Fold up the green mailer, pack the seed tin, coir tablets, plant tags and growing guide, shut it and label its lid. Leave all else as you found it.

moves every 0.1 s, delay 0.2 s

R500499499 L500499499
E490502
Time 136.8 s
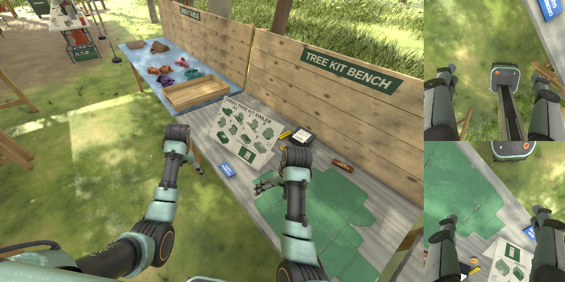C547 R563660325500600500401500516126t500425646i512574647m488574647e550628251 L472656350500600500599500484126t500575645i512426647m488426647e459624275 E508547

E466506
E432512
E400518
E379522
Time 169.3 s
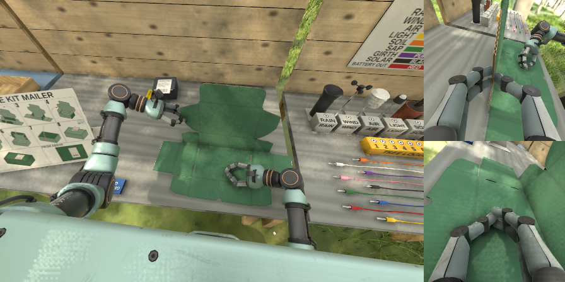C556 R516659317419546535517462591000t500494644i512503646m488503645e552629218 L472626362589545494502482402000t500506642i512492645m488492645e416614287 E507556

R500482499 L506513532471486502500
R500492498 L505511527475487502500
L504505516485492502500
hold
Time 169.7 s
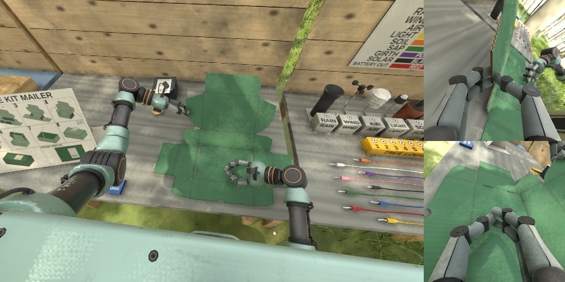C556 R516653316419547535517462591000t500494644i512503646m488503646e552629217 L475631375589544492520445419000t500506642i512492645m488491645e424607298 E507556

L500499500i500514494m500515493
hold
hold
hold
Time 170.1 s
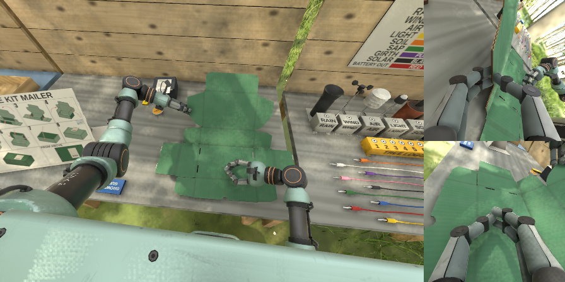C556 R516653316419547534517463591000t500494644i512503646m488503646e551629217 L475632378589545492525439425000t500506642i512492646m488491645e426602303 E507556

L501499499
R500500500 L501499498
hold
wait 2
B498501500
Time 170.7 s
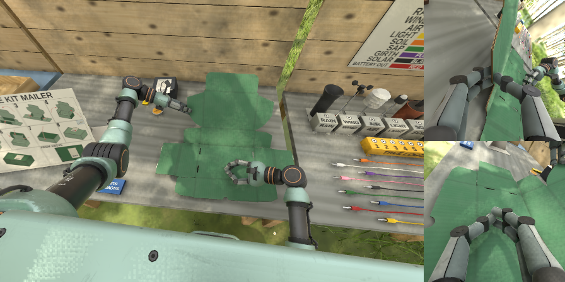C556 R516654316419547534517463591000t500494644i512503646m488503646e551629217 L475633378589546493525439425000t500506642i512492646m488491645e426603302 E507556

B488504500
B474510500
B462515500
B458516500
B464514500
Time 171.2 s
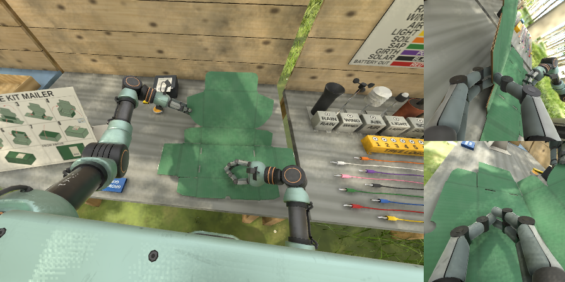C557 R515654315419547534517463591000t500494644i512503646m488503646e550629214 L475633377589546492525438425000t500506642i512492646m488491645e425603300 E507556

B478508500
hold
hold
hold
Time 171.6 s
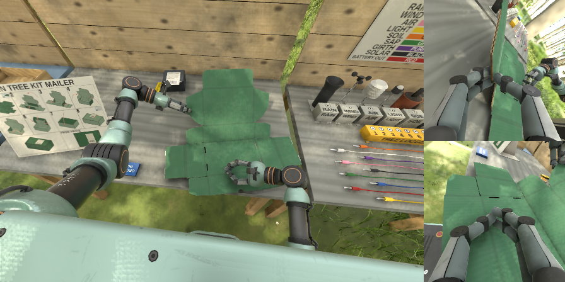C556 R517653317419547535517462591000t500494644i512503646m488503646e553630220 L476632379589545493525439425000t500506642i512492646m488491645e428603306 E507556

hold
hold
hold
Lt500483490i500514492m500516492
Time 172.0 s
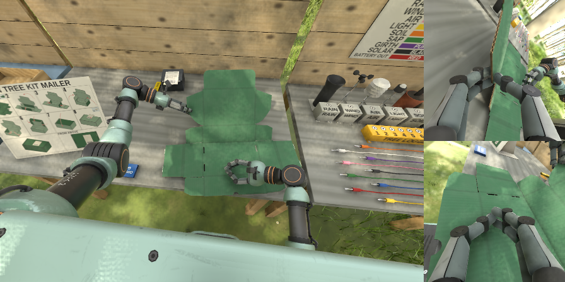C557 R516654316419547534517463591000t500494644i512503646m488503646e551629216 L475633378589545493525438425000t500506642i512492646m488491645e426603301 E507556

hold
hold
hold
B499502499
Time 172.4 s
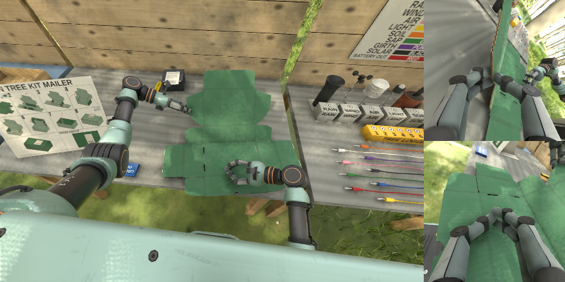C556 R516654316419547534517463591000t500494644i512503646m488503646e551629217 L475633378589545493525439425000t500506642i512492645m488491645e426603303 E507556

B496511493
B492525483
B489538474
B488540472
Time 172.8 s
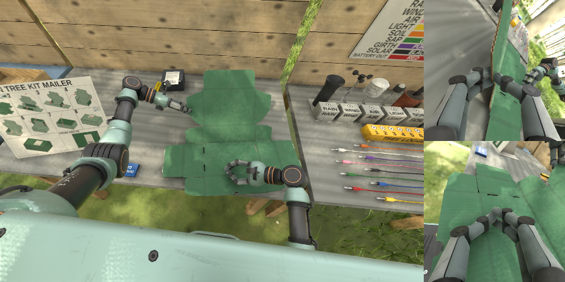C556 R515654316419547534517463591000t500494644i512503646m488503646e550629217 L475633378589546493525439425000t500506642i512492645m488491645e425603302 E507556

B490533477
B494517488
hold
hold
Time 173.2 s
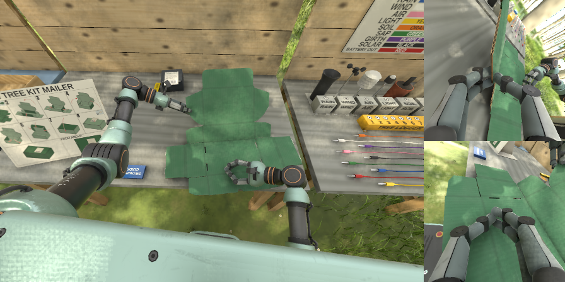C556 R517653316419547535517462591000t500494644i512503646m488503646e553629217 L476633378589545493525439425000t500506642i512492645m488491645e428603303 E507556

hold
hold
hold
hold
